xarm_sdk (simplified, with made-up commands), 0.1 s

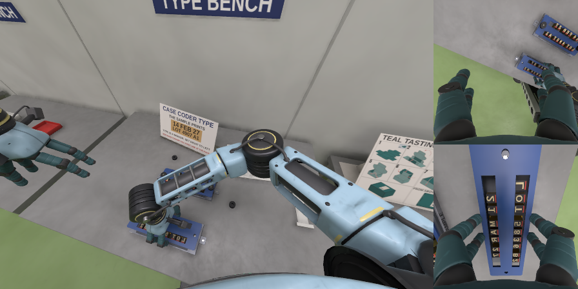R 286 136 54, 0 0 -100, -91 42 0, 74, tips 19 -45 131, 19 45 131, -19 45 131, -19 -45 131. L 382 341 316, 0 0 -100, 0 -100 0, 112, tips 19 66 131, 19 -66 131, -19 -66 131, -19 66 131. Base. Camera 131 -10 620, 66 -11 -74, -17 -99 0
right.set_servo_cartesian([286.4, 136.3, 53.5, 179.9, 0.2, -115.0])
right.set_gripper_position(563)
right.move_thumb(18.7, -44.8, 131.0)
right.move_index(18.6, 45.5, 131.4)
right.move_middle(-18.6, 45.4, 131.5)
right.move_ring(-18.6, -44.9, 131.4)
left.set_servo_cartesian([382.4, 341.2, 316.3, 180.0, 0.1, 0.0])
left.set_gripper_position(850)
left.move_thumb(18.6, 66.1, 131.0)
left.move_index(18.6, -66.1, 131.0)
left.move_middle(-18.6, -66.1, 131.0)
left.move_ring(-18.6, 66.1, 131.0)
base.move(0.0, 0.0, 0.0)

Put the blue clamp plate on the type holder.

right.set_servo_cartesian([286.2, 136.5, 48.3, 179.9, 0.2, -115.0])
right.set_gripper_position(448)
right.move_thumb(18.7, -30.8, 130.0)
right.move_index(18.6, 22.5, 129.4)
right.move_middle(-18.6, 22.4, 129.5)
right.move_ring(-18.6, -21.9, 129.4)
left.set_servo_cartesian([382.4, 341.0, 316.3, 180.0, 0.1, 0.0])
